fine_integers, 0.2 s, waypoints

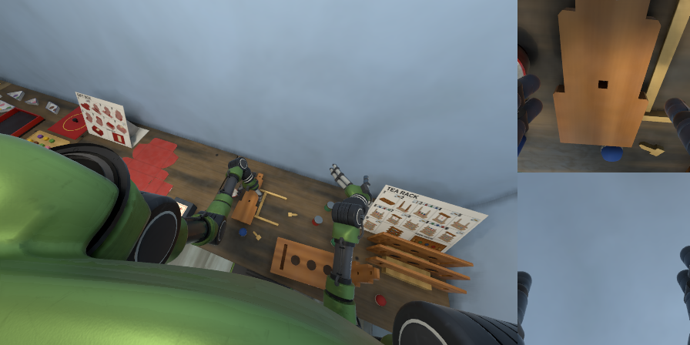R 565 -216 1149, 94 19 -29, -13 97 20, 126, tips 0 -75 146, 12 74 147, -12 74 147. L 450 203 837, -21 0 -98, -2 -100 0, 110, tips 0 64 146, 12 -63 147, -12 -63 147. Base. Camera 96 22 1770, 48 17 -86, 33 -94 0
56480,-21578,114931,129,18767,2825,12610,0,-7489,14557,1151,7369,14672,-1151,7371,14671,45022,20274,83714,31229,-356,-3326,10993,0,6431,14584,1151,-6271,14696,-1152,-6272,14694,0,0,0

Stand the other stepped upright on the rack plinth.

56521,-21662,114919,130,18765,2828,12610,0,-7483,14560,1151,7360,14675,-1152,7360,14675,45099,20242,78891,31220,-427,-3235,11037,0,6512,14532,1151,-6361,14685,-1152,-6361,14682,27,30,-2
